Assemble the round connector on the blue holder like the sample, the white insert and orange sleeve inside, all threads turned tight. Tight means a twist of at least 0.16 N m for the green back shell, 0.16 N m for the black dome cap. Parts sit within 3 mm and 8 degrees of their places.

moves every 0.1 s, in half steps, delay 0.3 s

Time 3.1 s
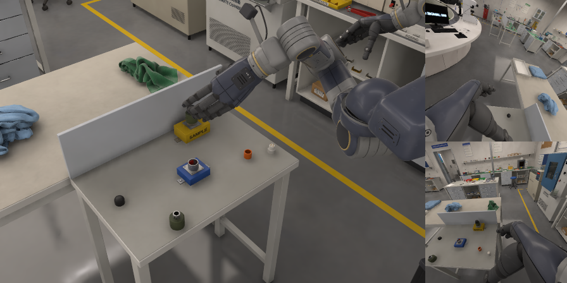C540 R604667551443575467455505589096t515488623i521606624m504606625r487607622l472604602e692688526 L494641458447561559559476577096t515512623i521394624m504394625r487393622l472396602e570647502

B537521533
B543525538
B547527542
B548528544
B547528544
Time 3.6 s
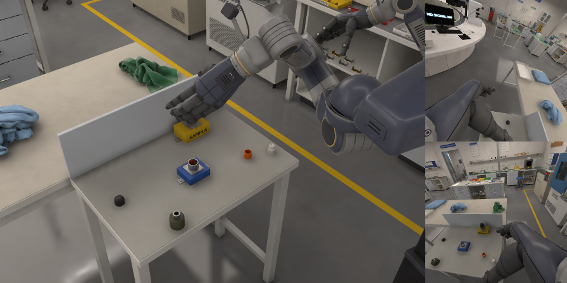C540 R588666556445575464449505586096t515488623i521606624m504606625r487607622l472604602e673688540 L484640456443560556554476581096t515512623i521394624m504394625r487393622l472396602e553648506

B545526542
B541523538
B535519532
B527515525
B518510517
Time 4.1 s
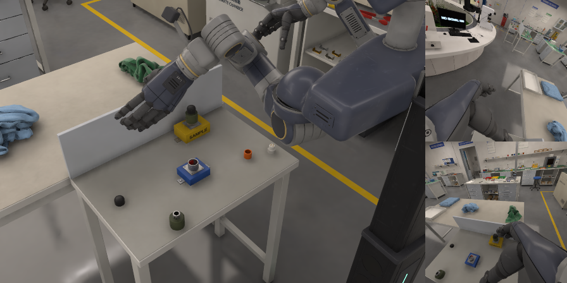C540 R538667565453575454435505576096t515488623i521606624m504606625r487607622l472604602e630688563 L454641448434561545539476589096t515512623i521394624m504394625r487393622l472396602e517647510

B509505508
hold
hold
hold
hold
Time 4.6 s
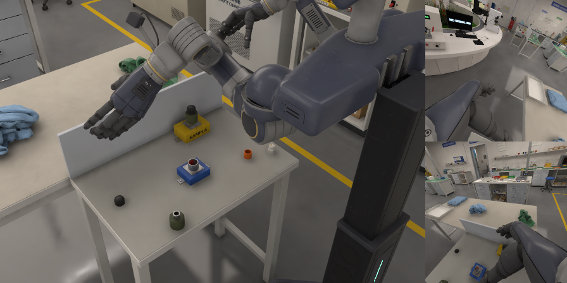C540 R514667566457575450429505570096t515488623i521606624m504606625r487607622l472604602e607688572 L440641442431561539531476592096t515512623i521394624m504394625r487393622l472396602e499646509

hold
hold
hold
hold
hold
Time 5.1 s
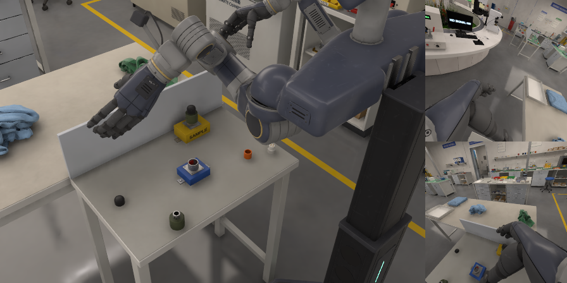C540 R516667566456575450429505570096t515488623i521606624m504606625r487607622l472604602e607688572 L442641442431561539531476592096t515512623i521394624m504394625r487393622l472396602e500647509

hold
Rm500497500
Ri498500500m500480498r500487501l500497502
Ri496500500m501453483r500460494l502476507
Ri495500500m502444459r502439468l506444494
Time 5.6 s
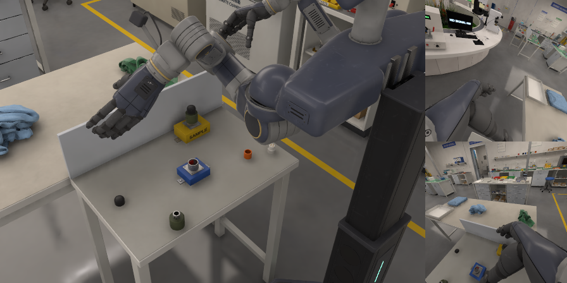C540 R516666566456575451429505570096t515488623i521606624m504606625r487607622l472604602e607688572 L442641442431561539531476592096t515512623i521394624m504394625r487393622l472396602e499647509

Rm502461454r503449451l507439465
Ri498500500m501485467r502476453l504462454
Rr501495474l501490464
Rm500499496l500500488
Rt500501500i500498500r500500497l501501495
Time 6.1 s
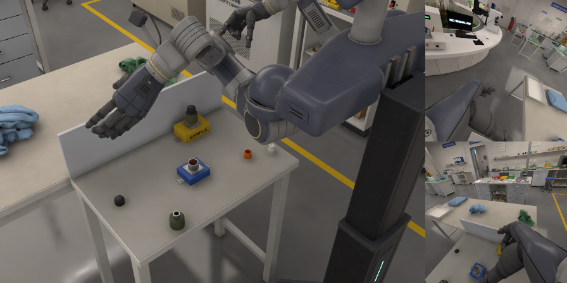C540 R516667566457575450429505570072t515488623i516605624m505546588r489545593l477548596e607688572 L441641442431561539531476592096t515512623i521394624m504394625r487393622l472396602e499647509

R508512499t500510501i500490501
R517532501t500513501i500488501
R531554505501498502500t500515501i500485501
R540572508t500513500i500486500
R547584508499498503500t500513500i500487500
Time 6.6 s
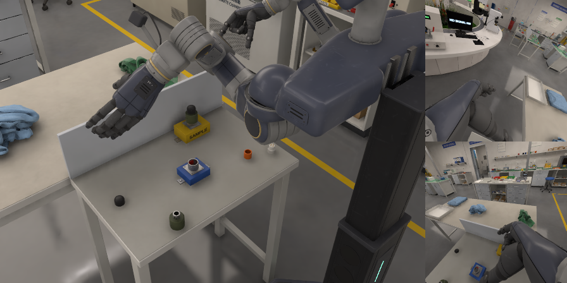C540 R516668566457575450429505570066t515491624i516601625m506543574r490540566l479539561e608689571 L441641442431561539531476592096t515512623i521394624m504394625r487393622l472396602e499647509

R549588508499498503500t500513500i500488500
R547588508501498502500t500512500i500489500e542558426
R545588509501496502500t500510500i500495500
R547588508t500502500i500496500
R547588510501498502500t500502500
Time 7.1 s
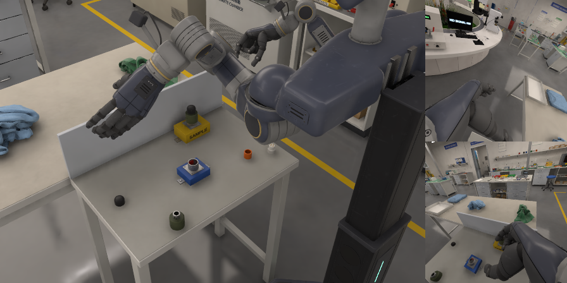C540 R527688569456574449428504569034t515512624i516579625m506543574r490540566l479539560e619706556 L442641442431561539531476592096t515512623i521394624m504394625r487393622l472396602e499647509

R547588510501498502500t500504499i500494499l500500499
R547588508500498500500t499500500i499500500
R547588508500496500500t500507499i500493499m500500499
R547588510501496502500t500499500i499501500m500501500
R547588510t500500501
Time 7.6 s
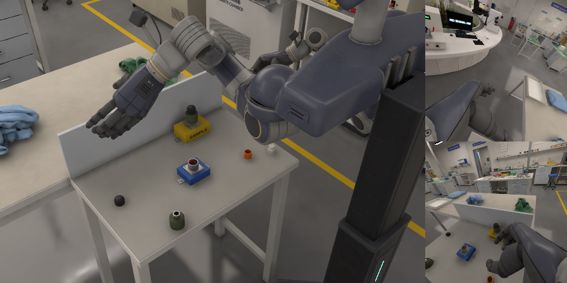C540 R539713572455573448426502567021t515521624i516571625m506543574r490540566l479539560e624719532 L442641442431561539531476592096t515512623i521394624m504394625r487393622l472396602e499647509

R547588510500498500500t500498501m500500501
R547588508501498502500
R546590506501498502500
R539590504501498502500
R531588499501496502500e505498496
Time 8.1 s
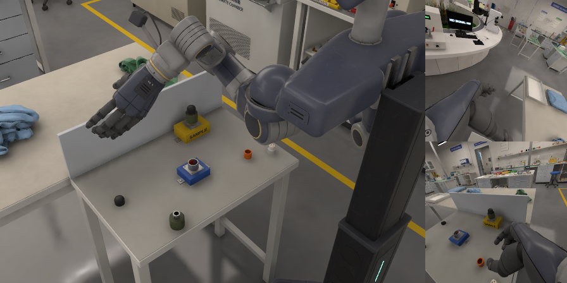C540 R552737575455572447424501565020t515522625i515571625m506544574r490540566l479539559e621723517 L441641442431561539531476592096t515512623i521394624m504394625r487393622l472396602e499647509

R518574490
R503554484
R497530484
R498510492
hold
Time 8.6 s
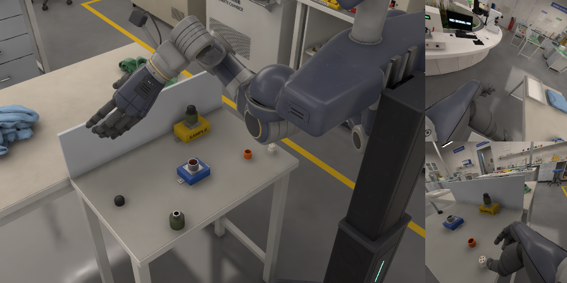C540 R561761575455570445423500564020t515522625i515571625m506543575r490540566l479539559e620723513 L442641442431561539531476592096t515512623i521394624m504394625r487393622l472396602e499647509

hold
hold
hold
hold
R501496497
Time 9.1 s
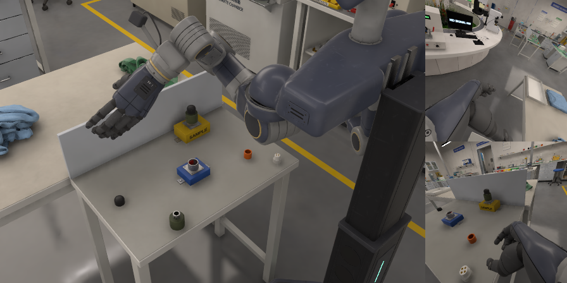C540 R561766574455571446423500564020t515522625i515571625m506543575r490540566l479539559e619724512 L441641442431561539531476592096t515512623i521394624m504394625r487393622l472396602e499647509

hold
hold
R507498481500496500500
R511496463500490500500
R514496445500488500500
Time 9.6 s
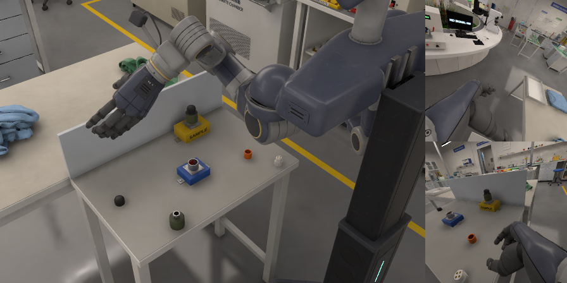C540 R561765574455571446423500564020t515522625i515571625m506543575r490540566l479539559e619724511 L441641442431561539531476592096t515512623i521394624m504394625r487393622l472396602e499647509

R515496434500486500500
R510500440500486500500
R505504456500488500500
R503504476
hold
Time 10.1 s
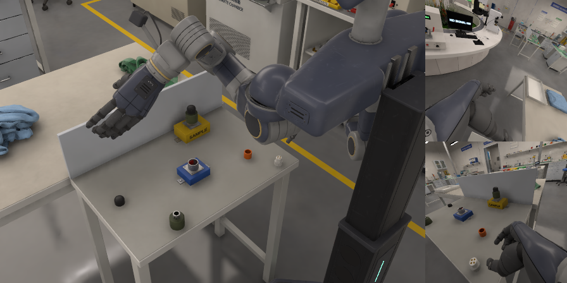C540 R564765563460571442418500557020t515522625i515571625m506543575r490540566l479539559e614724503 L442641442431561539531476592096t515512623i521394624m504394625r487393622l472396602e499647509

hold
hold
R494510489
R487522479
R481530473
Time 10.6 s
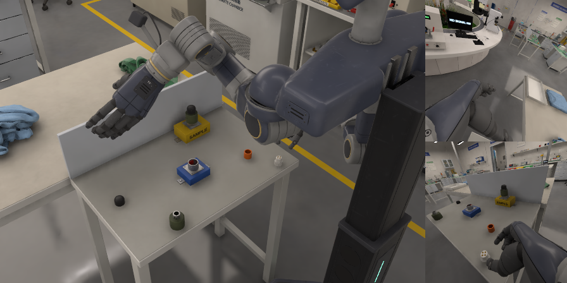C540 R564765557463571440415500553020t515522625i515571625m506543575r490540566l479539559e611723500 L441641442431561539531476592096t515512623i521394624m504394625r487393622l472396602e499647509

R481532473
R486526475
R492518482
R497510490
hold
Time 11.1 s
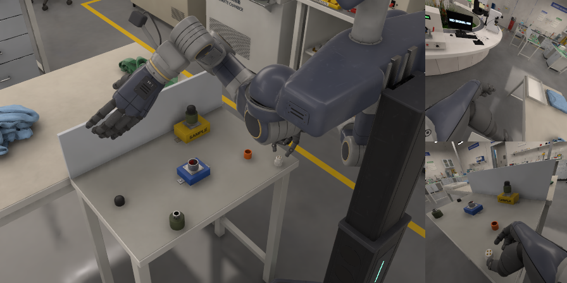C540 R560772552463571440415500552020t515522625i515571625m506543575r490540566l479539559e608723496 L441641442431561539531476592096t515512623i521394624m504394625r487393622l472396602e499647509

hold
hold
Rt500507500i500497501
hold
Rt500507499i500496500
Rt500506500i500493500
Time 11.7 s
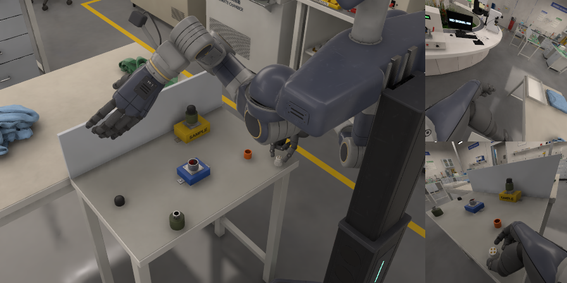C540 R559774549463571440415500553020t515523625i515571625m506543575r490540566l479539559e606722494 L441641442431561539531476592096t515512623i521394624m504394625r487393622l472396602e499647509

hold
Rt500503500i500494500
Rt500502499i500496499
Rt500508497i501491497m500500498r500500499l500500499
Rt501513496i502487496m500500497r500500497l501500497
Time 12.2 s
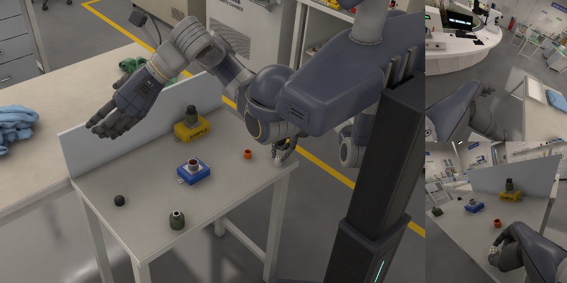C540 R559774549463571440415500553007t515531625i515565626m506543574r490540566l479539559e606722494 L441641442431561539531476592096t515512623i521394624m504394625r487393622l472396602e499647509

Rt501516495i502486495m500500497
R501488497m500500497r500500497l501501497
R499468498m500500497r500500497l501501497
R487452498500498500500t502515495m500500497
R464440492m500500497r500500497l500500498e494498494
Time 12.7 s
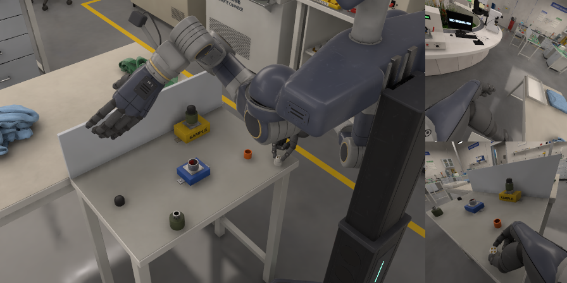C540 R559774549463571440415500553006t515532624i515562625m506544572r490540563l479539557e606722494 L441641442431561539531476592096t515512623i521394624m504394625r487393622l472396602e499647509

R439442488500496500500
R417458484m500500497r500501497l500500498
R406474481501496502500
R402482483501496502500m500500497l500501498
R400488483500496500500
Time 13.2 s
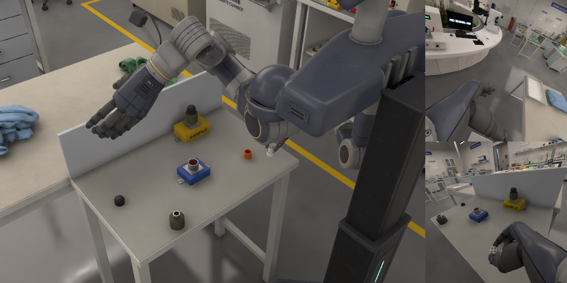C540 R549761548465571439414500551005t515533624i515563625m506544568r490540559l479540553e606722493 L441641442431561539531476592096t515512623i521394624m504394625r487393622l472396602e499647509

R400492483498496501500t501514496m500501498r500501499l500501499
R402494483
R402492483501498502500
R400490483501496502500m500501499r499501499l500501500
R398490484501498502500
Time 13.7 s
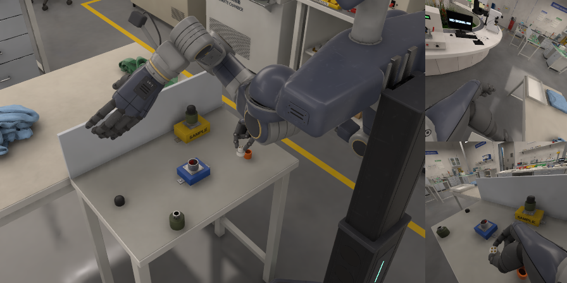C540 R522757543468571437411501546006t515533624i515563625m506544564r490541557l478541551e619724509 L441641442431561539531476592096t515512623i521394624m504394625r487393622l472396602e499647509

R398492484501498502500
R401494485501498502500e420464571
R414500487
R437508493503500501500
R463510497
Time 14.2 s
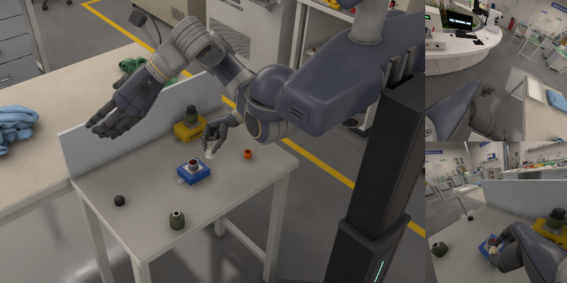C540 R494755538471571435409501542006t515533624i515563625m506546563r489542556l478542551e611717540 L441641442431561539531476592096t515512623i521394624m504394625r487393622l472396602e499647509

R487504500501500502500
hold
R502498499501502502500
R502498499
hold
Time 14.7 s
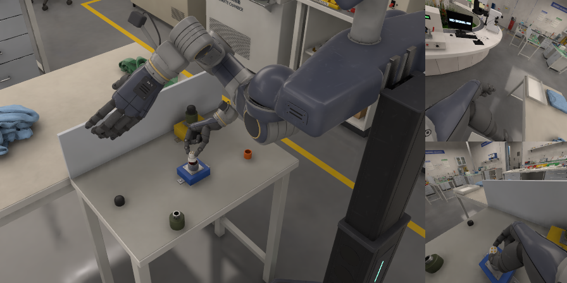C540 R482757536471571435409500541006t515533624i515563625m506546563r489542556l478542551e597711546 L441641442431561539531476592096t515512623i521394624m504394625r487393622l472396602e499647509

R504504499500498500500
R506514498500496500500
R506520498500496500500
R504522499500496500500
R502520499
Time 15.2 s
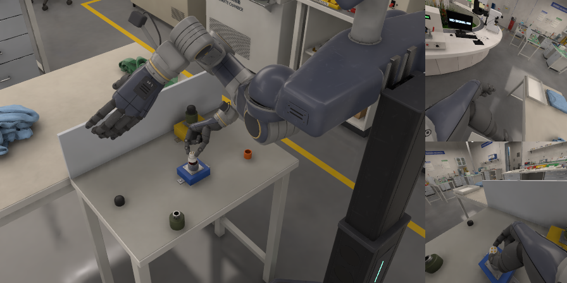C540 R482758536471571435409500541006t515533624i515563625m506546563r489542556l478542551e597712546 L441641442431561539531476592096t515512623i521394624m504394625r487393622l472396602e499647509

R502520499
R501516497
R502506499
hold
hold
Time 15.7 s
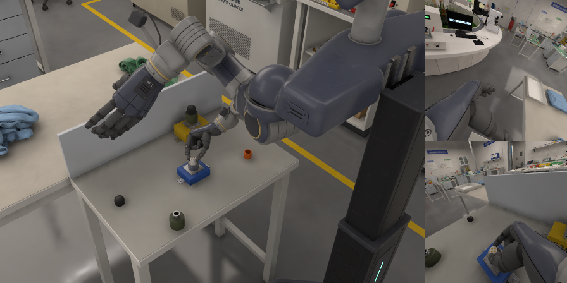C540 R482764536473571435408500538006t515533624i515563625m506546563r489542556l478542551e596712545 L441641442431561539531476592096t515512623i521394624m504394625r487393622l472396602e499647509

R504496499t501507498i501493498
Rt500499500i500499500
Rt500498500i500501500
Rt500497500i500503500
R501496497t500497500i500504500
